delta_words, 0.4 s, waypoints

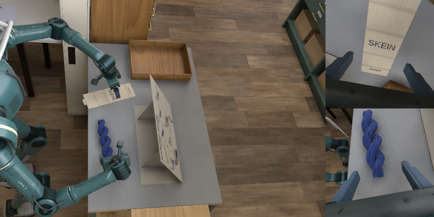R 44 1383 626, -16 77 62, 96 -1 27, 86. L 23 1381 994, 22 97 9, -42 1 91, 104. Base. Camera 1448, 16 83 54, 98 -19 0

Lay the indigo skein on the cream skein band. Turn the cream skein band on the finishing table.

R left 6 down 12 away 9 L left 4 down 22 near 1 tipaway 0 close 3
